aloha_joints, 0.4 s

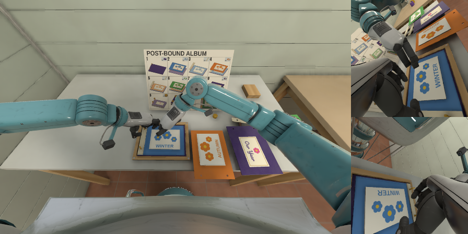R joints 62 19 -66 98 87 -75 -69, 392 33 922, 18 18 -97, -67 75 1, 29, tips 16 16 107, 16 77 108, 6 43 74. L joints 82 58 -95 133 57 -47 23, 373 119 928, 2 -1 -100, -50 87 -2, 29, tips 16 -16 107, 16 -77 108, 6 -44 74. Torso joints 318. Base. Head 0 54. Camera 137 0 1363, 58 0 -81, 0 -100 0
[1.424, 1.008, -1.659, 2.319, 0.996, -0.815, 0.402, 0.30, 0.016, -0.016, 0.107, 0.016, -0.077, 0.108, 0.006, -0.044, 0.074, 1.088, 0.333, -1.150, 1.711, 1.514, -1.315, -1.202, 0.31, 0.016, 0.016, 0.107, 0.016, 0.077, 0.108, 0.006, 0.043, 0.074, 0.318, 0.000, 0.000, 0.000, 0.001, 0.948]

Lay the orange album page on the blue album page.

[1.466, 0.815, -1.717, 2.310, 1.175, -0.793, 0.106, 0.30, 0.016, -0.016, 0.107, 0.016, -0.078, 0.108, 0.006, -0.044, 0.074, 1.181, 0.356, -1.166, 1.515, 1.756, -1.686, -1.737, 0.31, 0.015, 0.016, 0.107, 0.016, 0.077, 0.107, 0.006, 0.044, 0.074, 0.317, 0.000, 0.000, 0.000, 0.002, 0.948]
